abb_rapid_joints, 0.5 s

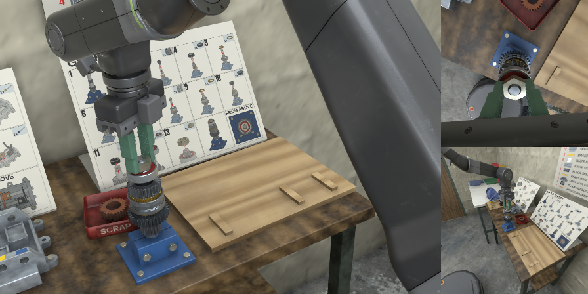R joints -14 49 60 0 71 165, 678 86 201, 0 0 -100, 48 -88 0, 29. Torso joints 512. Camera 4 316 614, 76 -42 -50, -52 -85 -6
MoveAbsJ [-13.9,49.3,59.8,0.0,70.6,165.2], vmax, fine, tool0;
g_MoveTo 29.1;
Set_torso [512.3];

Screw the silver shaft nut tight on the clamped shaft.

MoveAbsJ [-13.9,49.3,59.9,-0.1,70.6,163.3], vmax, fine, tool0;
g_MoveTo 42.1;
